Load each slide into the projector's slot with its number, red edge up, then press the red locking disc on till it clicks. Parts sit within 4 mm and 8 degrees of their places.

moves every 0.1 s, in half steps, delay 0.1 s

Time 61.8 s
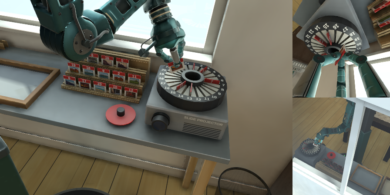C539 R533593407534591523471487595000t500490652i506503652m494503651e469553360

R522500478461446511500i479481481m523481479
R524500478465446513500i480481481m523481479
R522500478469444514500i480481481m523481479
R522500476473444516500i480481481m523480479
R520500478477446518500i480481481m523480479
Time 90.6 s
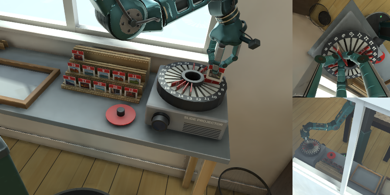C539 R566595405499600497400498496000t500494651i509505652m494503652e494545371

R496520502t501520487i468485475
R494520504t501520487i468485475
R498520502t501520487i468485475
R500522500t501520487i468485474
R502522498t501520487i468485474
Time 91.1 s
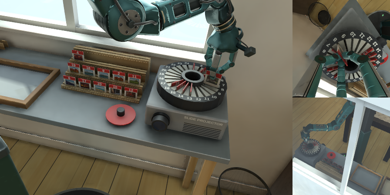C539 R565601405498600497400498496000t500494651i509505652m494503652e493545370

R502518498t501520487i468485474
Rt500522485i471483476
R500502500
hold
hold
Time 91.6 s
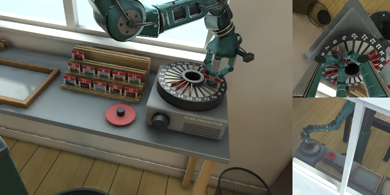C539 R566605405499600497400498496000t500494651i509505652m494503652e493545370

Rt500511494i484491490m515491490
Rt500500501i499500500m501500500
Rt500499500i501500500m499500500
Rt500499499i501500499m499501499
Rt500498499i500500499m499501499
Rt500498499i501501499m498501499
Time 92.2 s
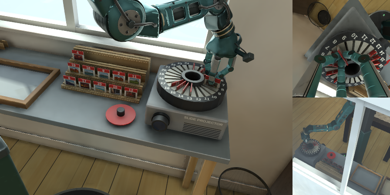C539 R565604405499600497400499496003t500492652i512507653m492504652e493545370

Rt500491500i506503499m493504500
Rt500491501i507504500m492504501
Ri504502500
Ri500500501
R498492502
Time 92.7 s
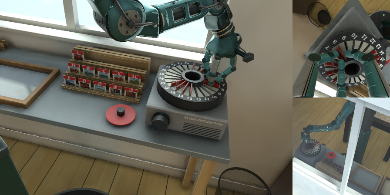C539 R565604405499600497400499496020t500482652i517510652m485509652e493545370

R494476502
R471470512500506500500
R434476527500512502500
R403488538498516502500
R393494542498518502500
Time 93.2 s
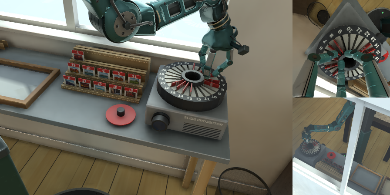C539 R559600407498600497400498500020t500482652i516509653m484509652e489547370

R391498545498520502500
R391500547500520504500
R391502547500520504500
R391502545500520504500
R389502545500520504500
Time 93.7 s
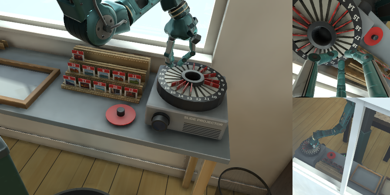C539 R531599419497600497402497517020t500482652i516509653m484509652e477550371

R391502545502518504500
R391504545502518502500
R389506545504520502500
R391508545508520503500
R391510545514518503500
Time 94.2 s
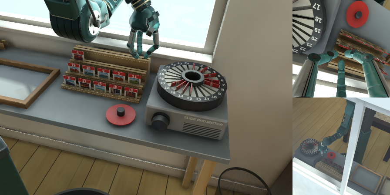C539 R503600431496600500406496534020t500482652i516509653m484509652e469550374

R391510545518518503500
R391510543522518504500
R391510543527518508500
R391510543527518512500
R393510542523518514500
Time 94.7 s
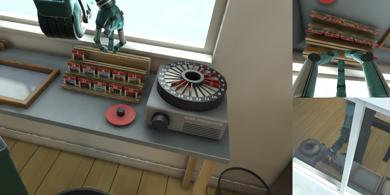C539 R475602442495598518413487548020t500482652i516509653m484509652e461551375

R393512542517516517500
R399516542505516518500
R409522539493514515500
R432528533481512510500
R458530523468508502500
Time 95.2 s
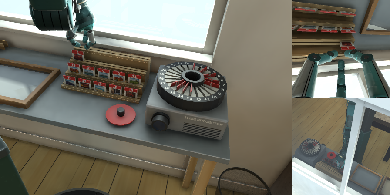C539 R448606453488595529424473558020t500482652i516509653m484509652e454548382

R483528513464506499500
R494526506468504496500
R500528500478502496500
R500532498
R500528496496500500500
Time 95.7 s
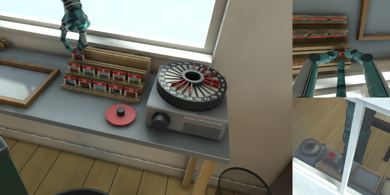C539 R443614456490599504427490568020t500482652i516509653m484509652e449533405

R500516498
hold
hold
hold
Rt500505500i495497500m504498500
hold
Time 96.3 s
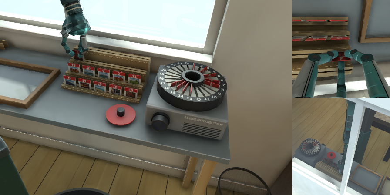C539 R443618456490599502427491568020t500482652i516509653m484509652e448530408

Rt500505500i495497500m504497500
Rt500505500i495497499m504497500
Rt500505500i495497500m504497500
Rt500505500i495497500m505497500
Rt500505500i499500500m500500499
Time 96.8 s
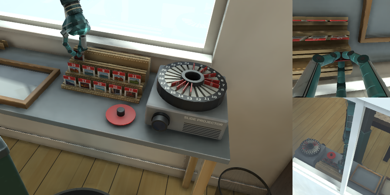C539 R443618456490599502427491568006t500489653i509505653m489506653e448530408

Rt500502499i497498498m503498498
Rt500510494i486492491m514492491
Rt500517488i476486482m525485482
Rt500523484i471483475m531482475
Rt500522485i472484476m530483476
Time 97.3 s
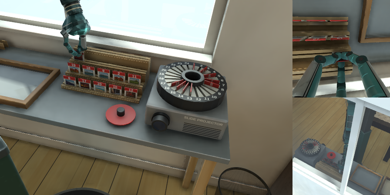C539 R443618456490599502427491568000t500493652i506503652m491505652e448530408

R500492500
R500478500502500500500t500521486
R502470500508498501500
R502470496520496502500
R506468494528496504500
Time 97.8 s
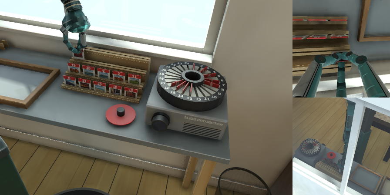C539 R443614456490599505427489567000t500494651i506503652m491505652e449534404

R511464491535494505500
R525458488534492503500
R549456482528488498500
R573460478517486493500
R592472475505484488500
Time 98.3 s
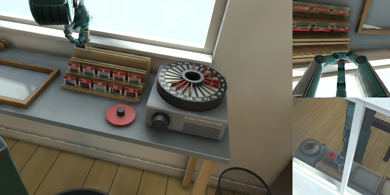C539 R448604454486595530423471557000t500494651i506503652m491505652e454548382

R602482472495484486500
R606486472487484487500
R606486472479484490500
R606486474475482492500
R606486474475482494500
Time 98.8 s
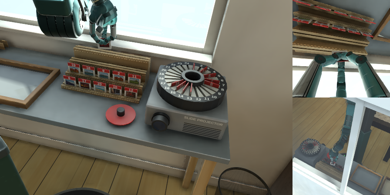C539 R473598447491597523413481546000t500494651i506503652m491505652e461550377

R606486472478482498500
R606484472484482499500
R606486470488482501500
R606486470492482501500
R606488470494482500500
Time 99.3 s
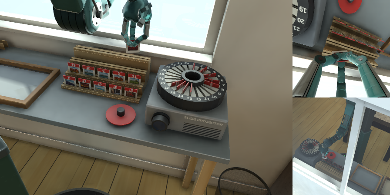C539 R501595439490599504406489533000t500494651i506503652m491505652e470548380

R606490472498482500500
R606494472500482500500
R606498470500482498500
R606500470502480498500
R604502470502480500500
